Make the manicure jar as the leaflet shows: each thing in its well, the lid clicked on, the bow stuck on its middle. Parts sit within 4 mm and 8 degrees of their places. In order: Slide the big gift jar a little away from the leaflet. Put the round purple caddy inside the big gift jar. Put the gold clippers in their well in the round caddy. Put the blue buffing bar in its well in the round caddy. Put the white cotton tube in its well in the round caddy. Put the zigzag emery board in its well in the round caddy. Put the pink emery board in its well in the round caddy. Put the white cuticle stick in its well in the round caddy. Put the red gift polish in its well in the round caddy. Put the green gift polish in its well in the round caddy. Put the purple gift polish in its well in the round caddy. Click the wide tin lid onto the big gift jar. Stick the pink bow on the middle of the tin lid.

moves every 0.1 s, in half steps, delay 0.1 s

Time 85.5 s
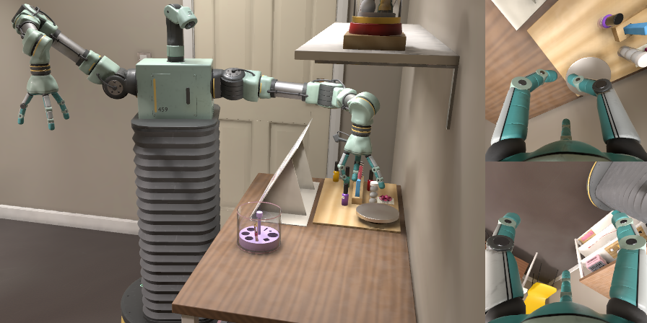C519 R341602658500600500600500501142t500418647i571541647m429541647e312528720 L593646653496600500518501598076t500511646i521487647m411449635e580588724

L547496630502426493500
L546504629501440494500
L543518618500460497500
L533532596500480500500
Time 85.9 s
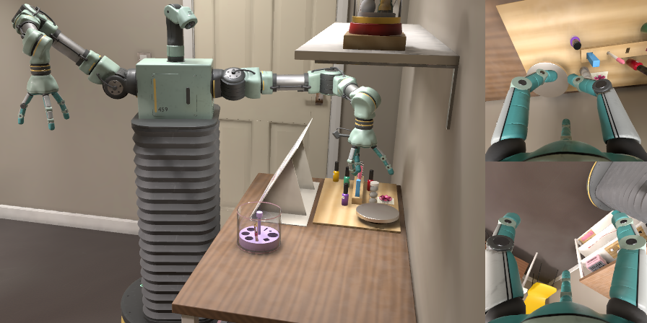C519 R341602658500600500600500501142t500418647i571541647m429541647e312528720 L601646674500600500477500597076t500511646i521487647m411449635e581578743

L522542561500492500500
L510538530
L503524513
hold
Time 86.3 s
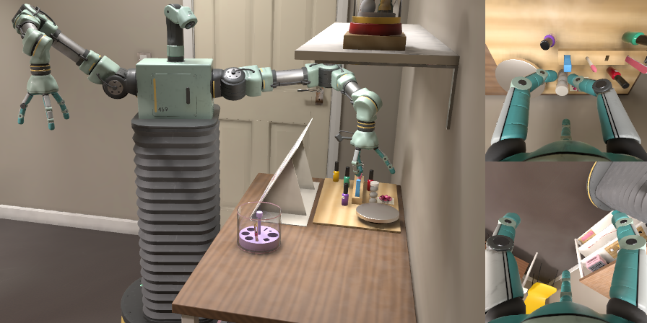C519 R341602658500600500600500501142t500418647i571541647m429541647e312528720 L605653684500600500472500596076t500511646i521487647m411449635e580576748

L498500504
hold
hold
hold
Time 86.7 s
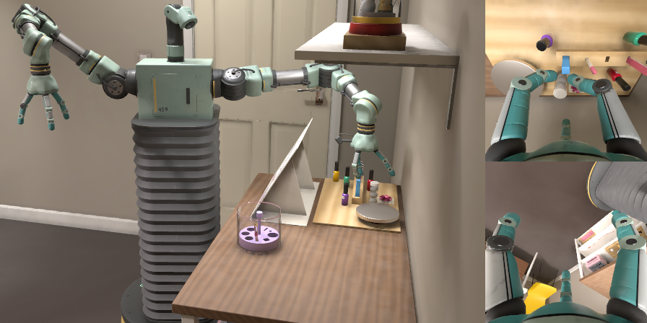C519 R341602658500600500600500501142t500418647i571541647m429541647e312528720 L605654685500600500472500596076t500511646i521487647m411449635e580576748

hold
L497496500
L496496498
hold
hold
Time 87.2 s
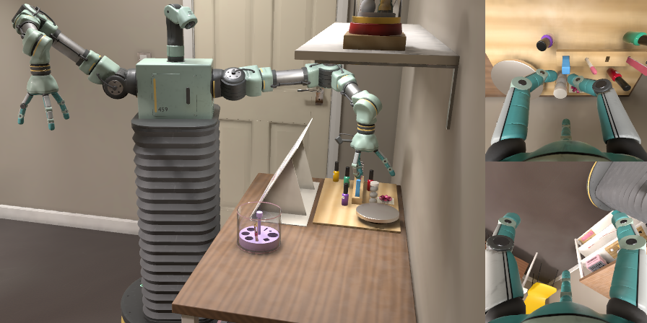C519 R341602658500600500600500501142t500418647i571541647m429541647e312528720 L605654684500600500472500596076t500511646i521487647m411449635e580576748

hold
Lt500511501i499501500
hold
Lt500509500
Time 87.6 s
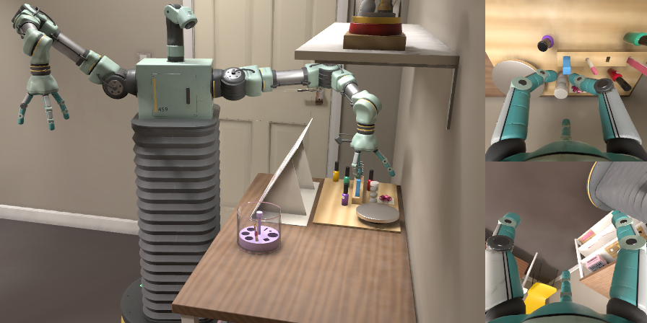C519 R341602658500600500600500501142t500418647i571541647m429541647e312528720 L605654684500600500472500596081t500519647i520488647m411449635e580576747

hold
hold
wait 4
L498512504500498500500
L498526504503496500500
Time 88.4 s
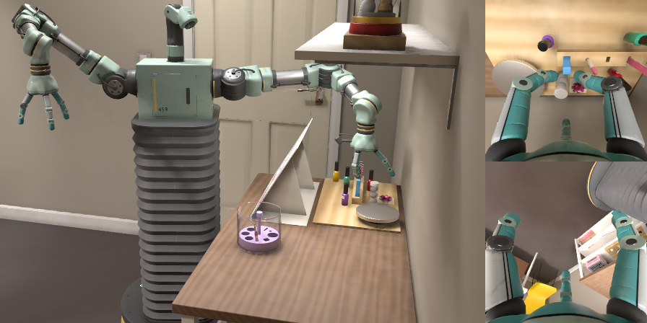C519 R341602658500600500600500501142t500418647i571541647m429541647e312528720 L605654684500600500472500596083t500522647i520488647m411449635e580576747

L498534504
L497532502
L497520502500498500500
L497510502
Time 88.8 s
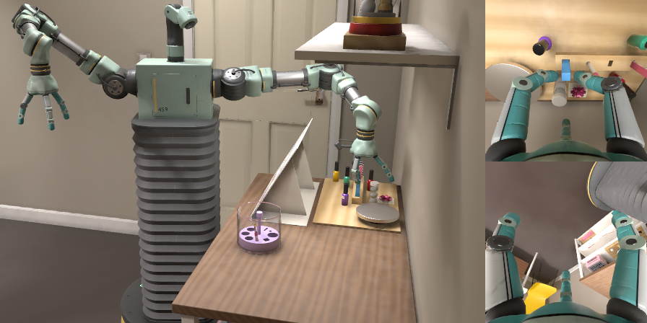C519 R341602657500600500600500501142t500418647i571541647m429541647e312528720 L605660684499600502470498595083t500522647i520488647m411449635e581578746

hold
hold
hold
Lt500491500i493504500
hold
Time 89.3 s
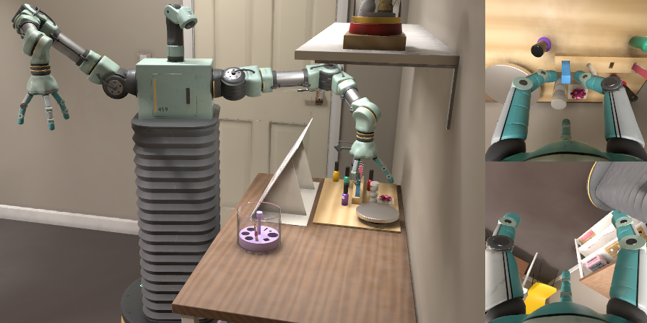C519 R341602658500600500600500501142t500418647i571541647m429541647e312528720 L605661685499600502469498595081t500521647i519489647m411449635e581578746

Li493504500
hold
Lt500497499i494505498
Lt500495498i492507497
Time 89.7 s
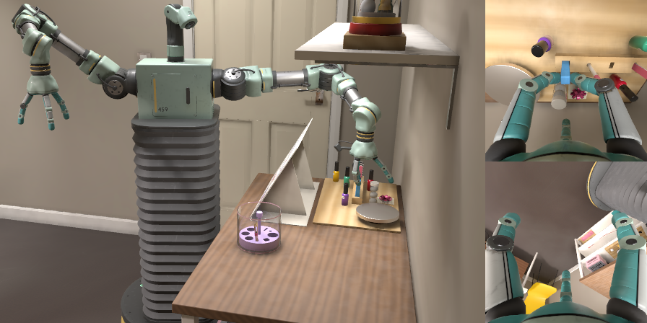C519 R341602658500600500600500501142t500418647i571541647m429541647e312528720 L604661684499600501469498595073t500515647i514491648m411449635e581578746

Lt500494498i491509496
Lt500492497i491510494
Lt500491496i491511493
Lt500490495i493511494
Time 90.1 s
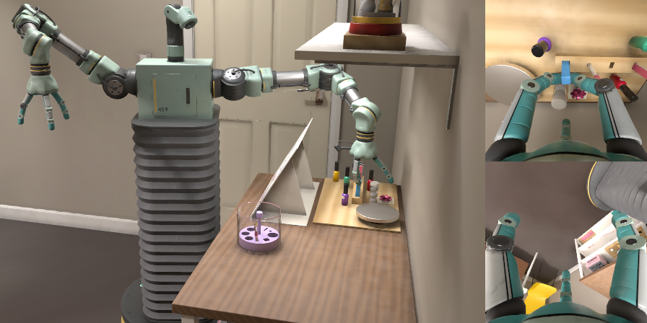C519 R341602658500600500600500501142t500418647i571541647m429541647e312528720 L604661684499600501469498595072t500515647i512492647m411449635e581578746

hold
hold
L498480501
L498462501
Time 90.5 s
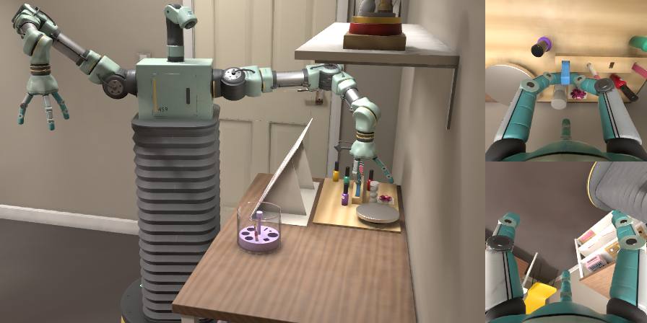C519 R341602658500600500600500501142t500418647i571541647m429541647e312528720 L604660684499600502469498595072t500514647i513491648m411449635e581578746

L498442501
L498426501
L498404501
L498384497e497486510
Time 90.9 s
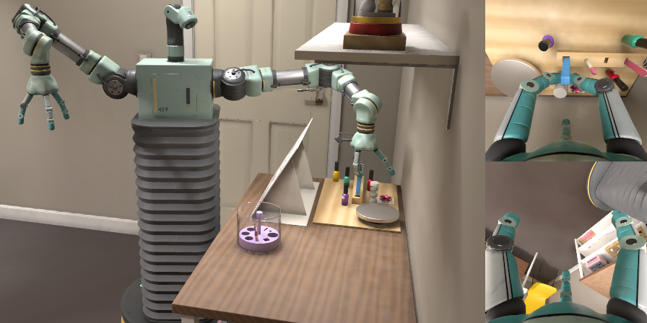C519 R341602658500600500600500501142t500418647i571541647m429541647e312528720 L605649684500600501469499595072t500514646i513491648m411449635e580575748

L487378483500504500500
L474386460500508500500
L456422430500514500500
L440458402500518500500
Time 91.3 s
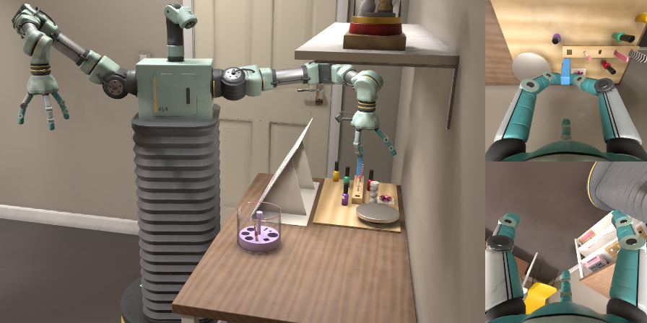C519 R341602658500600500600500501142t500418647i571541647m429541647e312528720 L601631678500600501473499596072t500514646i513491648m411449635e580574745

L431486387500522500500
L426496380500526500500
L424500382500528500500
L423498383498528501500e478556370
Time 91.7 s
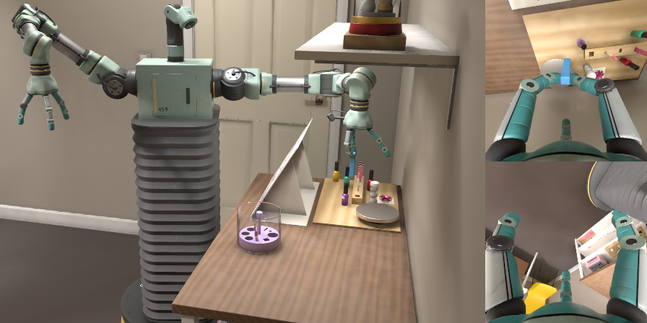C519 R341602657500600500600500501142t500418647i571541647m429541647e312528720 L590629659500600501487499599072t500514646i513491648m411449635e580587726

L418496387498530501500e473526380
L415494389500530500500e468502386
L409494391499532498500e464488391
L407494395499532498500e460482395
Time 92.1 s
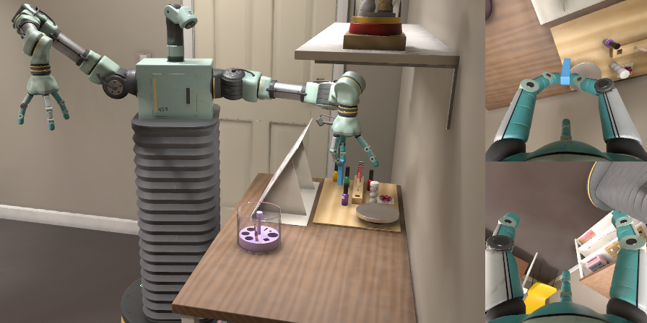C519 R341602658500600500600500501142t500418647i571541647m429541647e312528720 L576630639499600501505499600072t500513646i513491648m411449635e576590706

L400496400497532500500e457476402
Re502500493 L397496405497532500500e450478402
L393496410497530500500e446484403
L390496416500530500500
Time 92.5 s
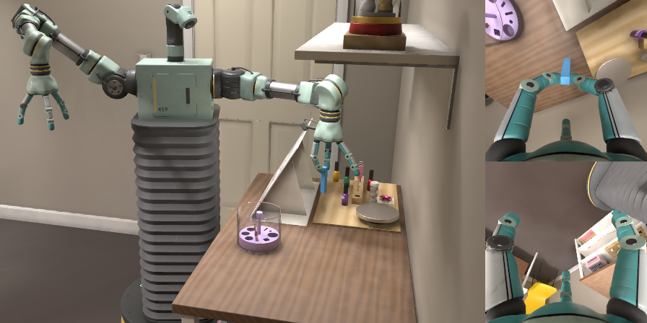C519 R341602658500600500600500501142t500418647i571541647m429541647e312528720 L559629622500600501523499597072t500513646i513491648m411449635e568586690

L385496419500530500500
L381496425500530500500
L380496426497526500500
L380498429497524500500
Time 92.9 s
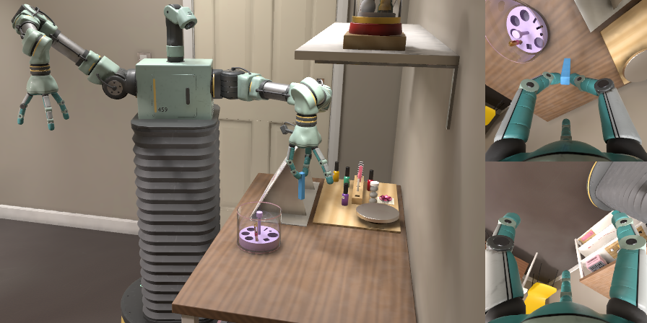C519 R341602657500600500600500501142t500418647i571541647m429541647e312528720 L540629608500600501540499592072t500513646i513491648m411449635e556585675

Re501500492 L385498432497522500500e413486423
L394500438498520501500
L419508451
L446518469498508501500
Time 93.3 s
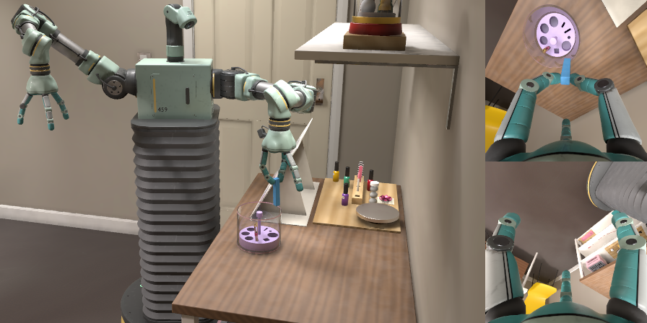C519 R341602657500600500600500501142t500418647i571541647m429541647e311528720 L521630597500600501550499587072t500513646i513491648m411449635e543583663

L473518485
hold
hold
hold
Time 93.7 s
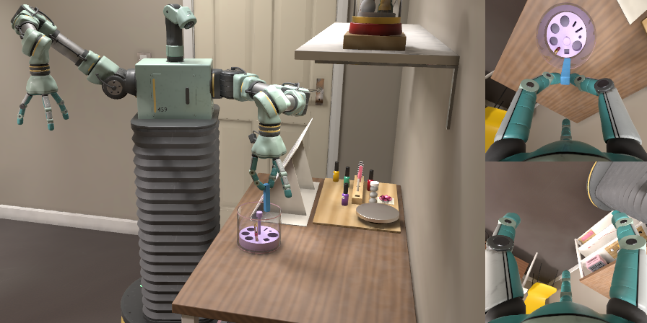C519 R341602658500600500600500501142t500418647i571541647m429541647e311528720 L518632595500600500551500586072t500513646i513491648m411449635e540584661

hold
hold
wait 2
L502498506
hold
